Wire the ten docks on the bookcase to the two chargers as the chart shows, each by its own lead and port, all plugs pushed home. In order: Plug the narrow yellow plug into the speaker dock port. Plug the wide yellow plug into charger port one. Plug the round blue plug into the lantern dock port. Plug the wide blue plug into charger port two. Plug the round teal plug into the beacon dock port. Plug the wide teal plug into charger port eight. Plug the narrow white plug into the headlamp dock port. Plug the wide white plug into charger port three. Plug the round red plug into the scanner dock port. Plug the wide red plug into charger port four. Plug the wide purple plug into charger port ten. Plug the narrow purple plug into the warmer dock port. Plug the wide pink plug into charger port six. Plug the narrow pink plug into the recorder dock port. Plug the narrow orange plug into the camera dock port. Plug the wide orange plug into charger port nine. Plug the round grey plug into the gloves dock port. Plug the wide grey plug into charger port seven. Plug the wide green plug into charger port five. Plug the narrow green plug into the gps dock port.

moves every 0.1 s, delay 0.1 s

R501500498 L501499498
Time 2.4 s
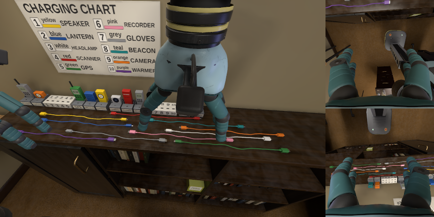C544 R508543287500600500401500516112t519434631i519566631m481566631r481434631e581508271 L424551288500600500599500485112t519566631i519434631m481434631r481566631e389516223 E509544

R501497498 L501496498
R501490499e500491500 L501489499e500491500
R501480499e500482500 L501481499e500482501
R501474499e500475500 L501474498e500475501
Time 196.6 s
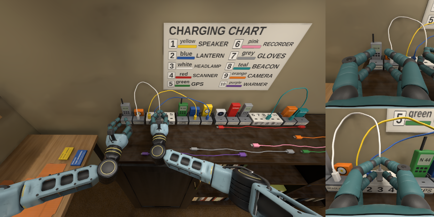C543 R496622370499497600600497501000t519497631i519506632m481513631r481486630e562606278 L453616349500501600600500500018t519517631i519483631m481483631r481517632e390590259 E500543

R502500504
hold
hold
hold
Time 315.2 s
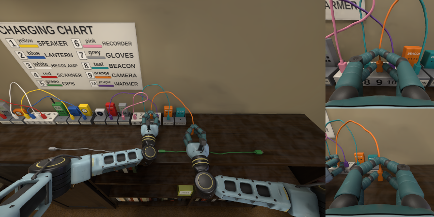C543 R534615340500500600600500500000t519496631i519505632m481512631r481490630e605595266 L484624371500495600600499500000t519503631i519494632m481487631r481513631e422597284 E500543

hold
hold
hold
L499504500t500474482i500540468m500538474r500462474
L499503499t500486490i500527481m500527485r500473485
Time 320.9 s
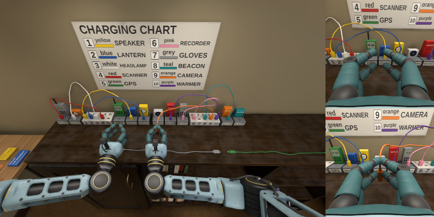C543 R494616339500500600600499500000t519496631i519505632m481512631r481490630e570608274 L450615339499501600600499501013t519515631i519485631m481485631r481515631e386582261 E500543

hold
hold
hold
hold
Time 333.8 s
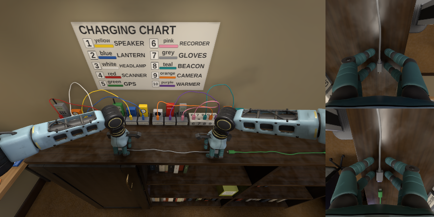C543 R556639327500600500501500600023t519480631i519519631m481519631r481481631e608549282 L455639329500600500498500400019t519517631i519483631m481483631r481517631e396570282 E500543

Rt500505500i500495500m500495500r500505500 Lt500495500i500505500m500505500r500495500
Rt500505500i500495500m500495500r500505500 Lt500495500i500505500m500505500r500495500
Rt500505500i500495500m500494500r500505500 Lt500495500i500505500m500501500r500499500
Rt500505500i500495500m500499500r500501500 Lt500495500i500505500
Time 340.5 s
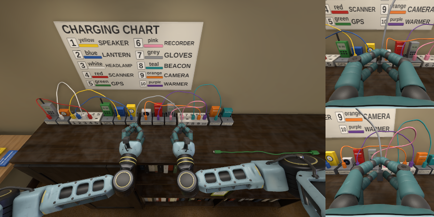C543 R520614340499501600600501501000t519497631i519506632m481514631r481487631e592589282 L469614340500500600600501500000t519505629i519495630m481489631r481511631e398599261 E500543

B500467500
L494501499 B500482500
hold
hold
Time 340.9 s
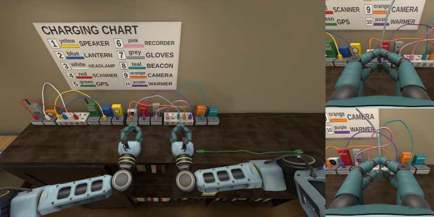C543 R518614340499501600600501501000t519497631i519506632m481514631r481487631e589590282 L467614340500500600600501500000t519505629i519495630m481489631r481511631e395598261 E500543

hold
hold
hold
hold
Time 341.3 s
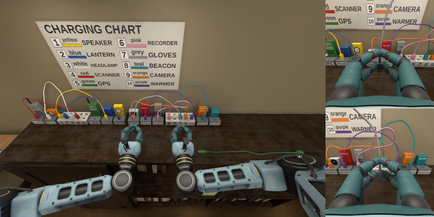C543 R520614340499501600600500501000t519497631i519506632m481514631r481487631e593590282 L468614340500500600600500500000t519505629i519495630m481489631r481511631e399598261 E500543

hold
hold
hold
hold
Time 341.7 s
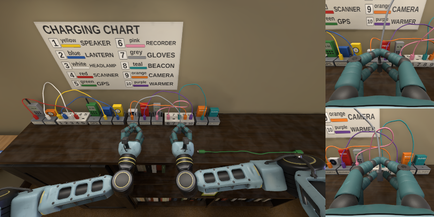C543 R519614340499501600600500501000t519497631i519506632m481514631r481487631e592590282 L468614340500500600600500500000t519505629i519495630m481489631r481511631e397599261 E500543

hold
hold
hold
hold
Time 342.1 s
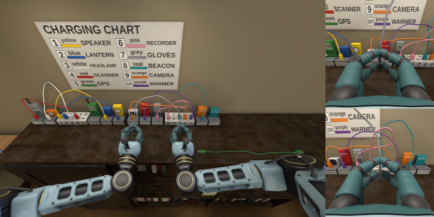C543 R519614340499501600600500501000t519497631i519506632m481514631r481487631e592590282 L468614340500500600600500500000t519505629i519495630m481489631r481511631e398599261 E500543

hold
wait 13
R496504511501500500500 L499501499
R492509525503500499500 L497503499
R490513542504500499500e479502511 L497503499
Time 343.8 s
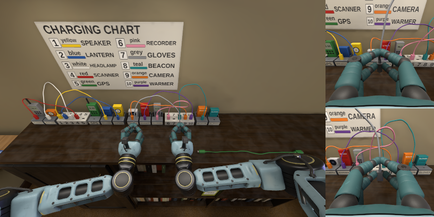C543 R518615342499500600600500501000t519497631i519506632m481514631r481487631e591590283 L468614340500500600600500500000t519505629i519495630m481489631r481511631e397598261 E500543

R490514553503500499500e475500513
R493510556e477497513
R498506551e481496511
R501503538e487496508
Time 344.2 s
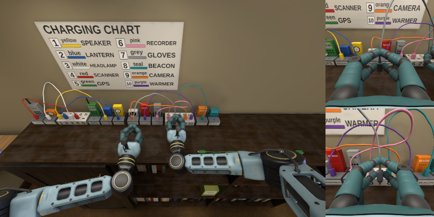C543 R515620361500496600600499500000t519497631i519506632m481514631r481487631e583590286 L467615340500500600600500500000t519505629i519495630m481489631r481511631e397598260 E500543

R501501525e491497506
R501500512
R501500504
R501499501500500500500
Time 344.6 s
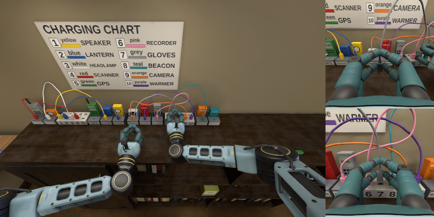C543 R515620370500496600600499500000t519497631i519506632m481514631r481487631e579589289 L467615339500500600600500500000t519505629i519495630m481489631r481511631e397598260 E500543

hold
hold
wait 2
R501501497
R502502496
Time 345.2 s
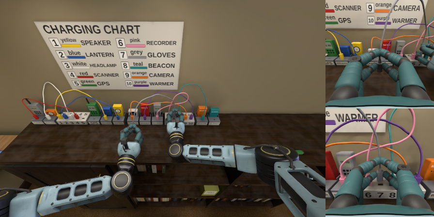C543 R515620371500496600600499500000t519497631i519506632m481514631r481487631e579589289 L467615339500500600600500500000t519505629i519495630m481489631r481511631e397598260 E500543

R502503497
R501503498
R500504499
R500504499
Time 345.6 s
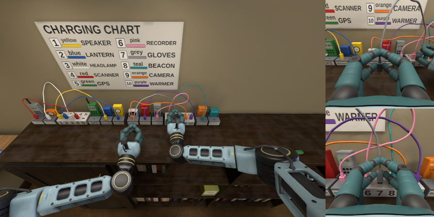C543 R516621370500496600600499500000t519497631i519506632m481514631r481488631e579590289 L467615340500500600600500500000t519505629i519495630m481489631r481511631e397598261 E500543

R500506500
R500507501 L500500500
R500508501
R500509501
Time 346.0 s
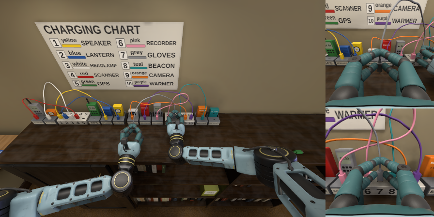C543 R516623370500495600600499500000t519497631i519506632m481514631r481488631e578591289 L467615340500500600600500500000t519505629i519495630m481489631r481511631e397598261 E500543

R500511502
R500511502
R500510502
R501507502
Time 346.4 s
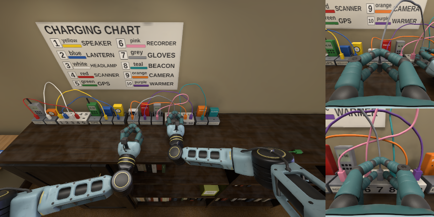C543 R516625371500495600600499500000t519497631i519506632m481514631r481488631e577592289 L467615340500500600600500500000t519505629i519495630m481489631r481511631e397599262 E500543

hold
hold
R501505501t499525482i500462470m500462474r500537474
R501504500t499512491i500478485m500475487r500524487
Rt500495499i500500497m500494498r500505498
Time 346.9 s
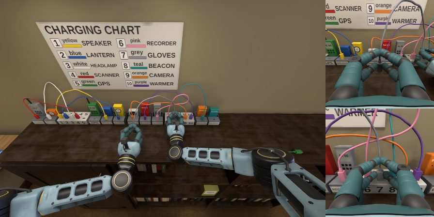C543 R516625371500495600600499500000t519497631i519506632m481514631r481488631e577592289 L467615340500500600600500500000t519505629i519495630m481489631r481511631e397598262 E500543

R500503500t500489500i500508499m500501500r500498500
R500504499i500509500r500498500
R500503499
R500503497
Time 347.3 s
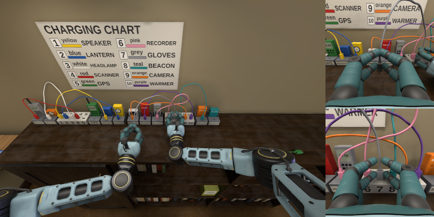C543 R516625370500495600600499500009t519487631i519512631m481515631r481486631e578592289 L467615340500500600600500500000t519505629i519495630m481489631r481511631e397598262 E500543

R500503495r500498500
R500503491
R500501485e504499499 L502499499
R500499475m500498499e507500497 L509499498
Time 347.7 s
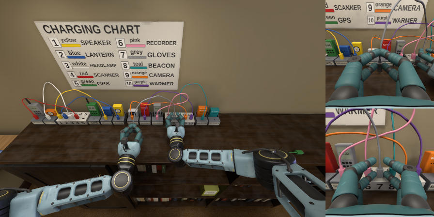C543 R516626368500496600600499500013t519486631i519515631m481516631r481485631e578592287 L467615340500500600600500500000t519505629i519495630m481489631r481511631e397598260 E500543

R500498465r500501500e510502494 L518500498
R501497452m500499500e513505491 L529500498
R503494444e516505489 L538501499
R513491445e522502487 L543501499
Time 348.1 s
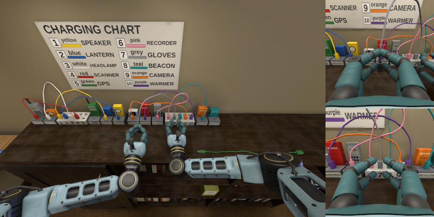C543 R516625354499496600600499501013t519486631i519515631m481514631r481485631e582593285 L475615340499500600600500501000t519505629i519495630m481489631r481511631e402601263 E500543

R525489453500500500500e530496485 L544501498499500499500
R541487471499500500500e541486484 L543501498
R553485488e548477481 L543501498
R561485499498501501500e551470477 L543500499
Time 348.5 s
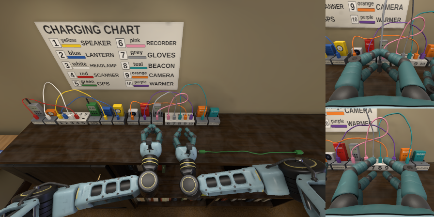C543 R526621339499498600600499501013t519486631i519515631m481514631r481485631e593591280 L490616340499500600600500501000t519505629i519495630m481489631r481511631e415607267 E500543

R562485502498501501500e548467472 L542500499
R553486501e539470473 L535500499
R540489500499500500500 L527500498
R523493500 L515500498
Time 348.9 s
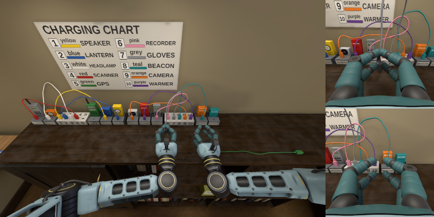C543 R546616340499501600600500501013t519486631i519515631m481514631r481485631e610580271 L504616340499500600600500501000t519505629i519495630m481489631r481511631e429611270 E500543

R509496500
hold
hold
hold
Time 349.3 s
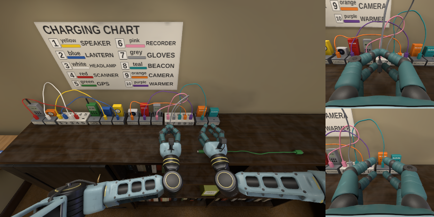C543 R551615340499501600600500501013t519486631i519515631m481514631r481485631e615576267 L507617340499500600600500501000t519505629i519495630m481489631r481511631e433611270 E500543

hold
hold
hold
L498499499
hold
